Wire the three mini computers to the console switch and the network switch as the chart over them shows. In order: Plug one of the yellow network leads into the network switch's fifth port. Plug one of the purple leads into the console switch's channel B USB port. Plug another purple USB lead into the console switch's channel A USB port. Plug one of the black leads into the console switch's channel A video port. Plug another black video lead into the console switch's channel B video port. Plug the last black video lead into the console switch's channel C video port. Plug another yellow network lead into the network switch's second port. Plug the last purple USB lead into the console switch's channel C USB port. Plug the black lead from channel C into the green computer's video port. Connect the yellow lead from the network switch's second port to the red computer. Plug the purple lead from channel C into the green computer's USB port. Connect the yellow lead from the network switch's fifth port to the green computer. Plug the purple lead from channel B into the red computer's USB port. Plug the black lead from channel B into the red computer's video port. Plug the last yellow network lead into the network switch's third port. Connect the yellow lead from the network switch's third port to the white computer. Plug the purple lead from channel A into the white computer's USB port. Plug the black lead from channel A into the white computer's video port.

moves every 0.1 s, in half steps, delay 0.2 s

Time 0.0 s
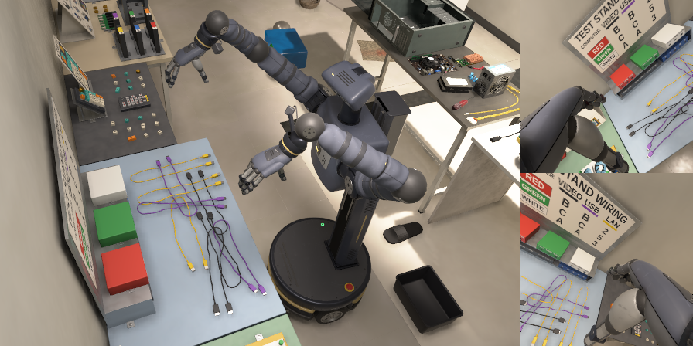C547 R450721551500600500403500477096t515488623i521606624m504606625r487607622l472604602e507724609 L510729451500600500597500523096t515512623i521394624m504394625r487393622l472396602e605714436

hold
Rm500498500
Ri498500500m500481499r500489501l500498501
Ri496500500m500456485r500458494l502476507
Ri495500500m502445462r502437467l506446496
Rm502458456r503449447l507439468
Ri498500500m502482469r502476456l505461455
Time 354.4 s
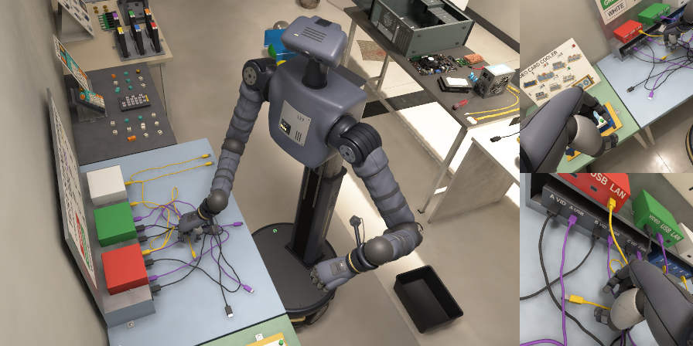C547 R451842476500600496401500487015t515526624i515568625m506543574r490540566l479539559e487804560 L555782406495598519597500525013t515473624i515433626m507456574r490459566l479461560e627782444

R500486496496488498500
R500490498
R500496500500498500500
hold
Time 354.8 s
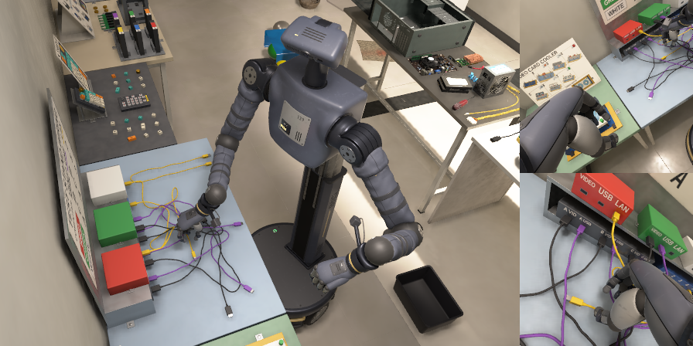C547 R451838474502600493403500477015t515526624i515568625m506543574r490540566l479539559e481803564 L555782405495598519597500525013t515473624i515433626m507456574r490459566l479461560e627782444

hold
R508500494500496500500
R516500489500490500500
R523500485500486500500
R525500483500486500500
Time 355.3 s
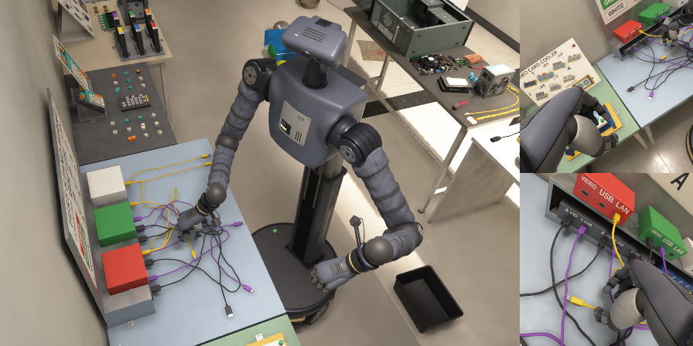C547 R451838474502600493403500475015t515526624i515568625m506543574r490540566l479539559e481803563 L555782405495598519597500525013t515473624i515433626m507456574r490459566l479461560e627782444

R525506481500488500500
R521516485500490500500
R512524493500492500500
R504530498
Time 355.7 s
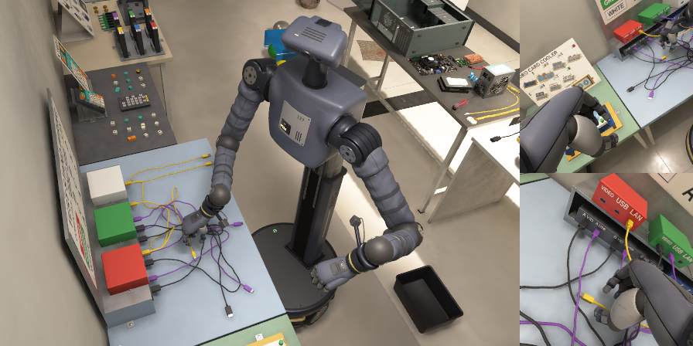C547 R457838470502600494406500465015t515526624i515568625m506543574r490540566l479539559e482803562 L555782405495598519597500525013t515473624i515433626m507456574r490459566l479461560e627782444

R500532500
R500528502
R500524502
R500520500
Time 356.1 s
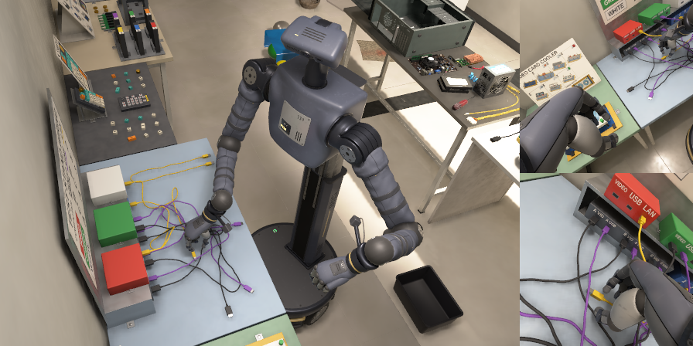C547 R458844469502600494407500462015t515526624i515568625m506543574r490540566l479539559e483803562 L555782405495598519597500525013t515473624i515433626m507456574r490459566l479461560e627782444

R500514500
R498510500
R496504500e492498500
R494502498
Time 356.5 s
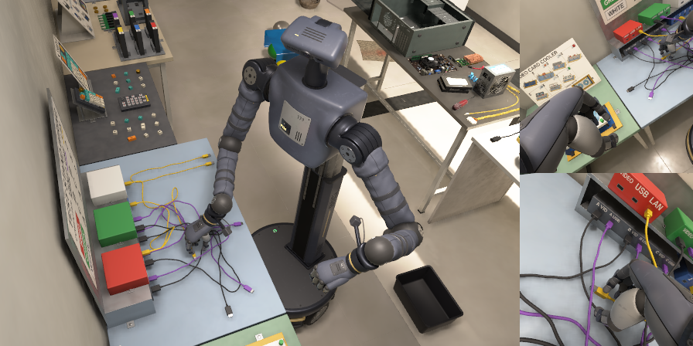C547 R458848469502600494407500462015t515526624i515568625m506543574r490540566l479539559e484803563 L555782405495598519597500525013t515473624i515433626m507456574r490459566l479461560e627782444

R490502496
R488502497
R488502497
R486502495
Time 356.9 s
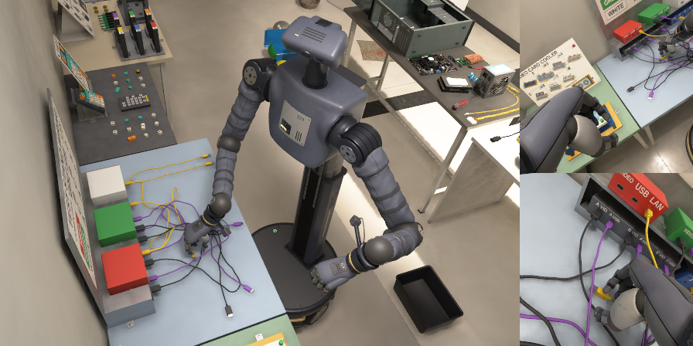C547 R456849468502600494407500462014t515526624i515567625m506543574r490540566l479539559e482803562 L555782405495598519597500525013t515473624i515433626m507456574r490459566l479461560e627782444

R488504495
R488506497
R488506497
R488506499
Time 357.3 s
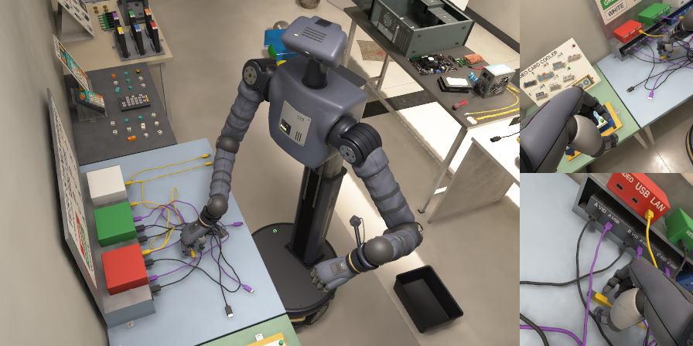C547 R454849468502600494407500462014t515526624i515568625m506543574r490540566l479539559e482803561 L555782405495598519597500525013t515473624i515433626m507456574r490459566l479461560e627782444

R490506500
R490506502
R490506502
R492504500
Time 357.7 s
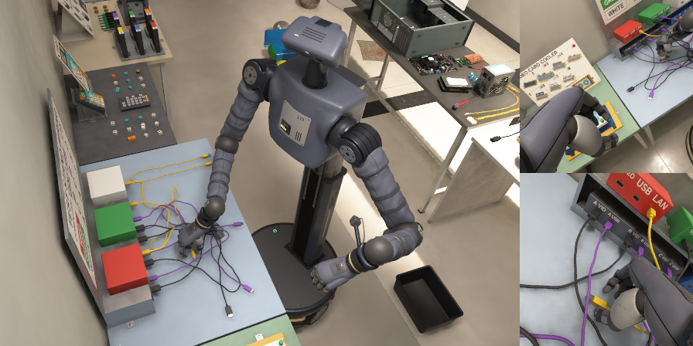C547 R451851467503600494407500462014t515526624i515568625m506543574r490540566l479539559e481802561 L555782405495598519597500525013t515473624i515433626m507456574r490459566l479461560e627782444

R496502500
hold
hold
hold
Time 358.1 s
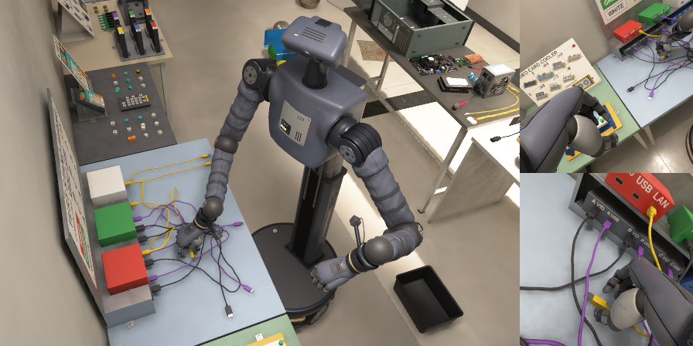C547 R450852467502600494407500462014t515526624i515568625m506543574r490540566l479539559e480802561 L555782405495598519597500525013t515473624i515433626m507456574r490459566l479461560e627782444

R502492502t500507500i500495500
R506486502t500509500
R510484500t500504500i500495500
R514486499t500503500i501495500
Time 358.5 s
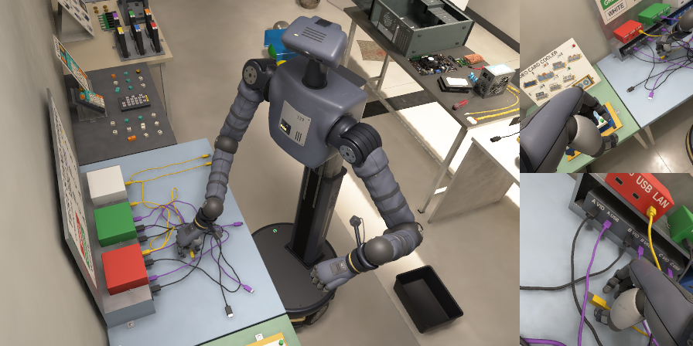C547 R451851468502600494407500462010t515529624i515565625m506543574r490540566l479539559e481802561 L555782405495598519597500525013t515473624i515433626m507456574r490459566l479461560e627782444

R516488503i500497499
R516486505t500506498i501493498m500500498r500500498l500500498
R512490505t500499500i500499500m500501500r500500501l500499500
R508496504t500503499i500497499r500500499l500500499
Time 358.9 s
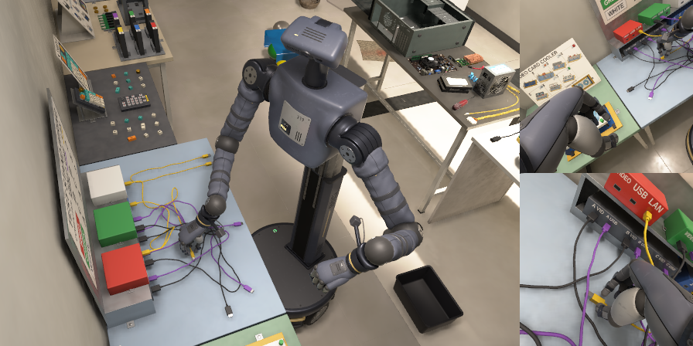C547 R453848468502600494407500462003t515533624i516560625m506543574r490540566l479539559e482803562 L555782405495598519597500525013t515473624i515433626m507456574r490459566l479461560e627782444

R504500502t501505498i501494498m500500497r500500498l500500498
Rt500500501i500501501m500500501r500500501l500500501
Rt500499501i500502501m500500501r500500501l500500501
Rt500502500i500498500m499500500r500500499l501500500
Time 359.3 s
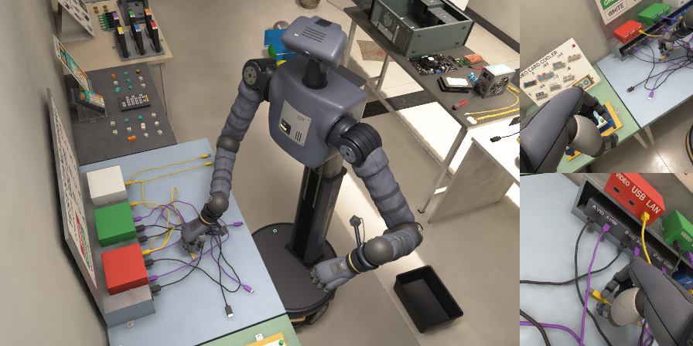C547 R455847469502600494407500462000t516537623i516556624m507544573r490540565l479539558e482803562 L555782405495598519597500525013t515473624i515433626m507456574r490459566l479461560e627782444

Rt500499501i500502501m500500501r500500501l500500501
R496504498500502500500i499502501m500500501r500500501
R492508496l500500501
R492510496
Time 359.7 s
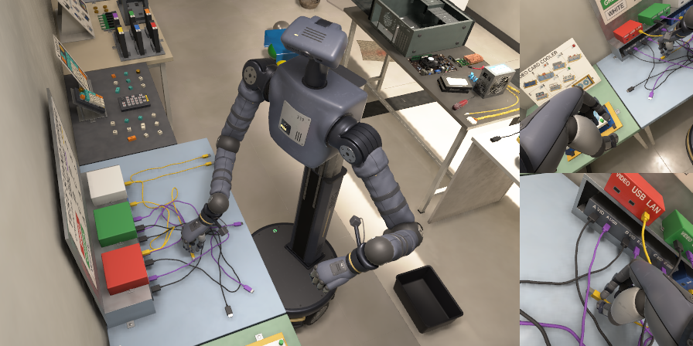C547 R455847468502600494407500463000t515537624i516557625m506544573r490540565l479539559e482803562 L555782405495598519597500525013t515473624i515433626m507456574r490459566l479461560e627782444

R496510498
hold
R500502502
R498502500
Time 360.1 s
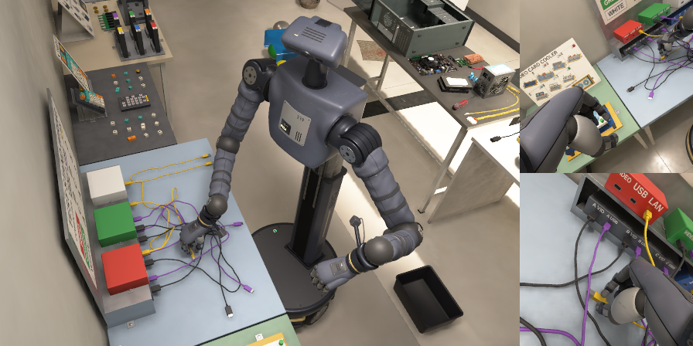C547 R454849468502600494407500463001t515535625i516558626m506544574r490540566l479539560e482803561 L555782405495598519597500525013t515473624i515433626m507456574r490459566l479461560e627782444

R494502498i500501500
R490500496
R490500496
R490500496
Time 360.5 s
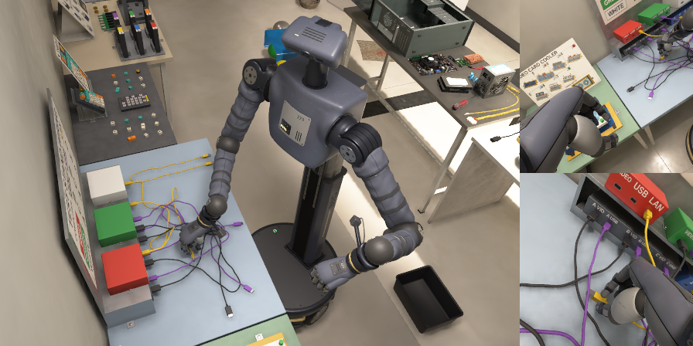C547 R453849468502600494407500463001t515535625i516558625m506544574r490540566l479539560e482802561 L555782405495598519597500525013t515473624i515433626m507456574r490459566l479461560e627782444

R490500496
R490502496
R490502496
R492502496
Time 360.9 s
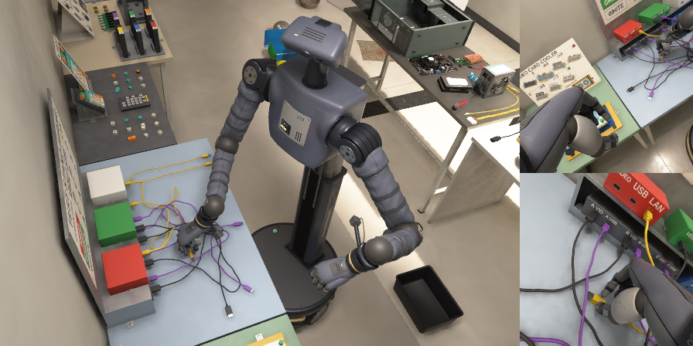C547 R451849467502600494407500463001t515535625i516559625m506544574r490540566l479539560e481802560 L555782405495598519597500525013t515473624i515433626m507456574r490459566l479461560e627782444

R494502498
hold
R498502500
Rt500499499e494496500
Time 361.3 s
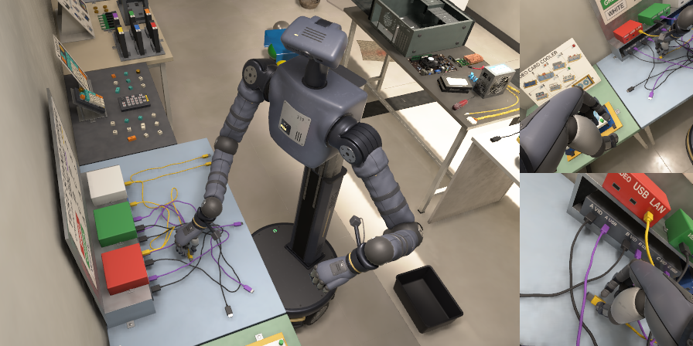C547 R449849466502600494407500463001t515535625i516559625m506544574r490540566l479539560e480802559 L555782405495598519597500525013t515473624i515433626m507456574r490459566l479461560e627782444

R500502500
hold
Rt499500500
hold
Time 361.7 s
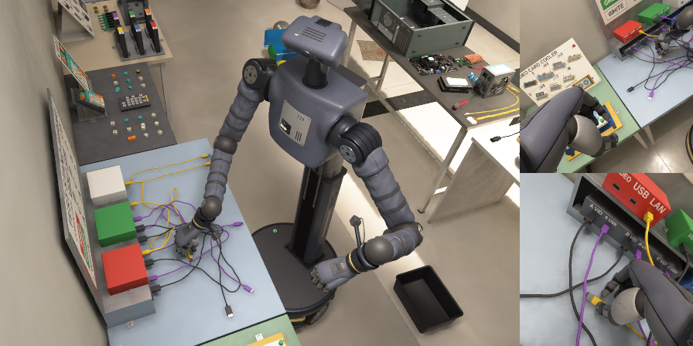C547 R449850466502600494407500463002t515535624i516559625m506544574r490540566l479539560e480801559 L555782405495598519597500525013t515473624i515433626m507456574r490459566l479461560e627782444

R500500500t500498501i500502500
R500494500
R500486500500500502500
R504484502496500508500t500499500
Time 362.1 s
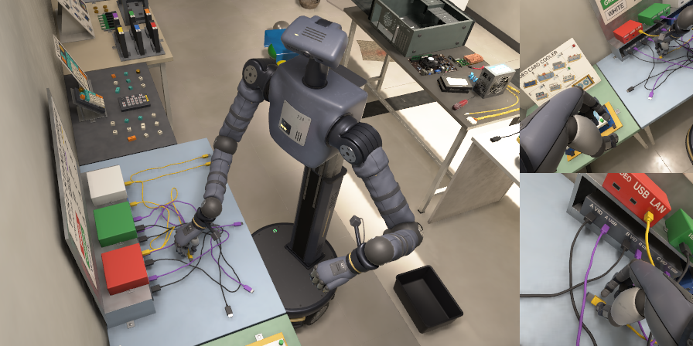C547 R449849466502600494407500463004t515533624i516560625m506544574r490540566l479539560e480801559 L555782405495598519597500525013t515473624i515433626m507456574r490459566l479461560e627782444

R508488504493500516500
R514498507489500526500
R518504509487502533500t500501500
R520508509487502535500
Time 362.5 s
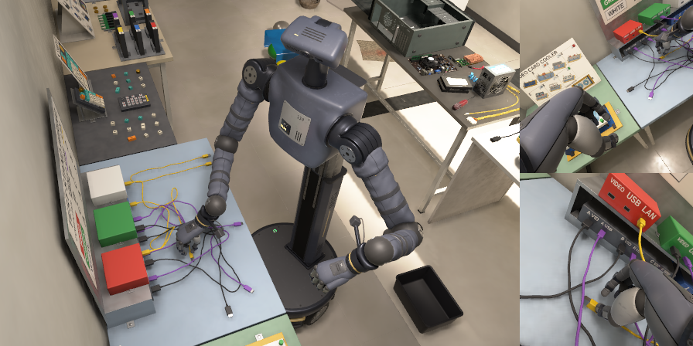C547 R450847467494599491407491464005t515532624i516561625m506544574r490540566l479539560e481802561 L555782405495598519597500525013t515473624i515433626m507456574r490459566l479461560e627782444

R520508507485500533500
R518508507487500531500
R514508507489500528500e512506511
R512506505489500524500e508504506
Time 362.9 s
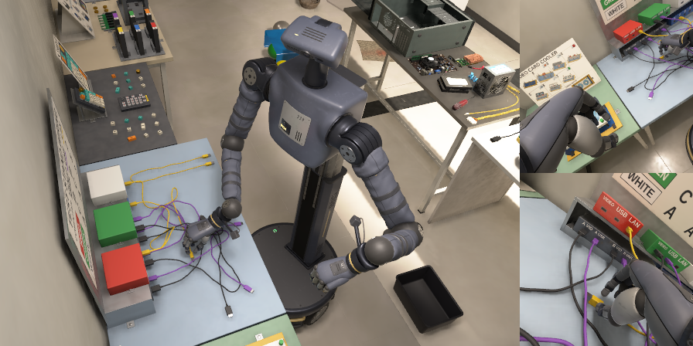C547 R453848468467592480414462467004t515533624i516561625m506544574r490540566l479539560e488805567 L555782405495598519597500525013t515473624i515433626m507456574r490459566l479461560e627782444

R508504506491500518500
R506502502
hold
R500500500500500500500
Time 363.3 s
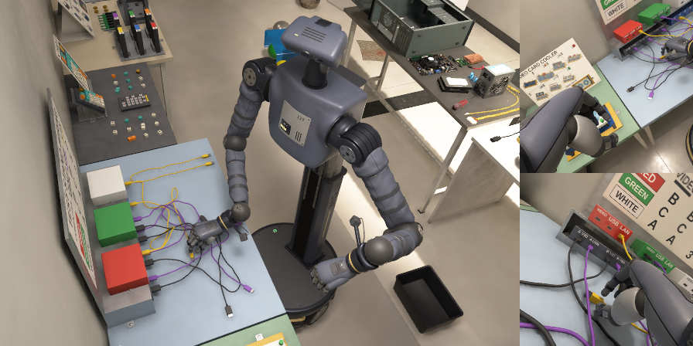C547 R455849469455586475420449469004t515533624i516561625m506544574r490540566l479539560e489805568 L555782405495598519597500525013t515473624i515433626m507456574r490459566l479461560e627782444

hold
R500500500500502502500
R498504500498504508500
R496508500496506510500
R494508500500504498500
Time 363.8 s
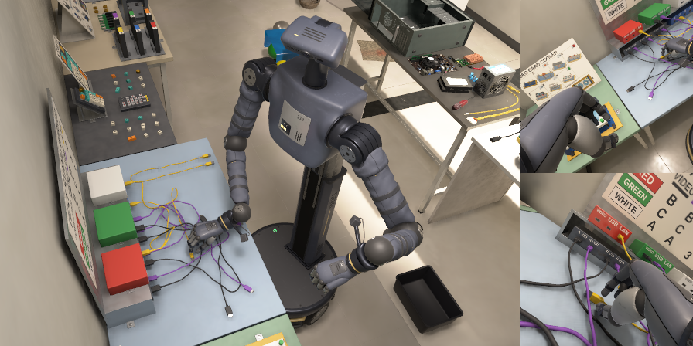C547 R455849469452584475421446471004t515533624i516561625m506544574r490540566l479539560e490806567 L555782405495598519597500525013t515473624i515433626m507456574r490459566l479461560e627782444

R496504500505502486500
R496500498
R494500498500500500500
R492498498
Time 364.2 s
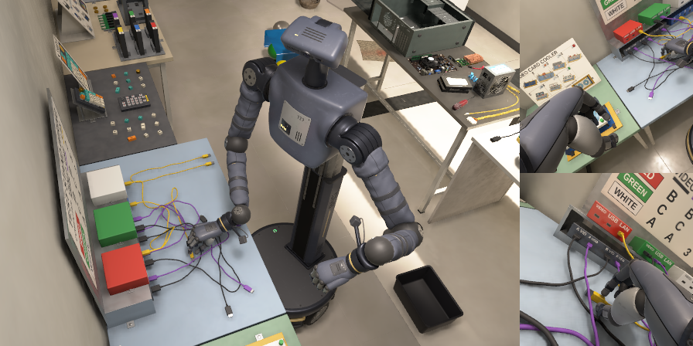C547 R454850469455586477418450472004t515533624i516561625m506544574r490540566l479539560e490806567 L555782405495598519597500525013t515473624i515433626m507456574r490459566l479461560e627782444

R492500496
R492500496502500498500
R492500496502500496500
R490500496502500492500
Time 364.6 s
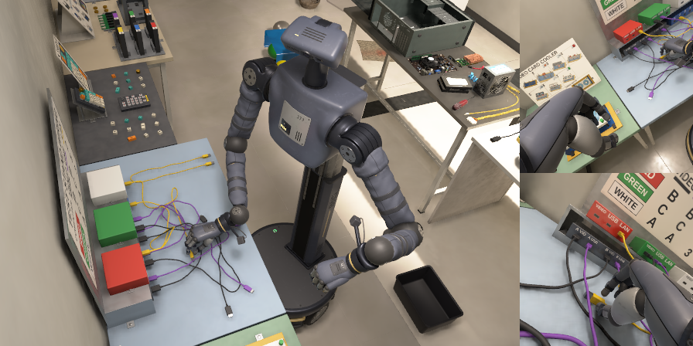C547 R452850468455586478418450472004t515534624i516561625m506544574r490540566l479539560e489805566 L555782405495598519597500525013t515473624i515433626m507456574r490459566l479461560e627782444

R490500498503500488500
R490500498505500484500
R490500496507500482500
R488500497509500478500
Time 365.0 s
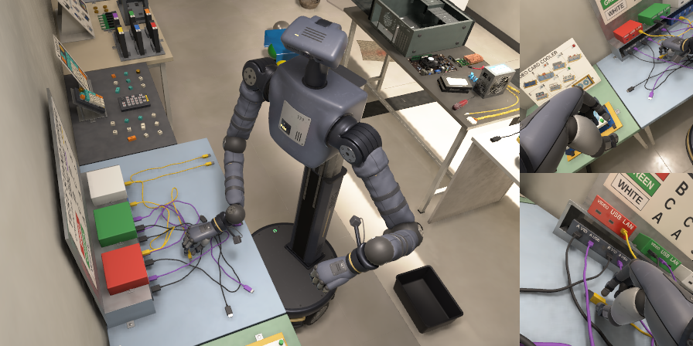C547 R451851468462590480414458471004t515534624i516561625m506544574r490540566l479539560e488805565 L555782405495598519597500525013t515473624i515433626m507456574r490459566l479461560e627782444

R488502497511500474500
R488502497511500468500t500499500e477490485
R490504496512500463500
R492502498511500468500
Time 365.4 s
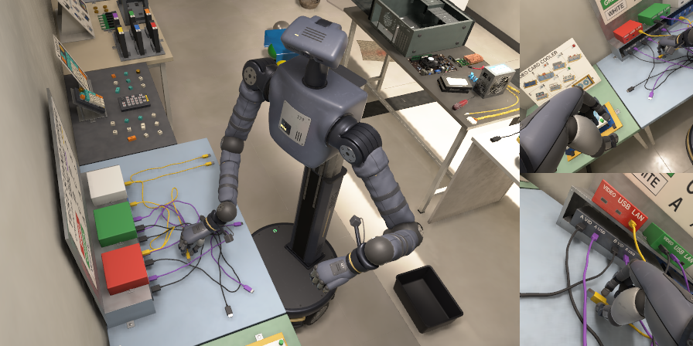C547 R449851467481597486408478468004t515534624i516561625m506544574r490540566l479539560e485804563 L555782405495598519597500525013t515473624i515433626m507456574r490459566l479461560e627782444

R498502498509500476500
R500500498505500486500
hold
hold
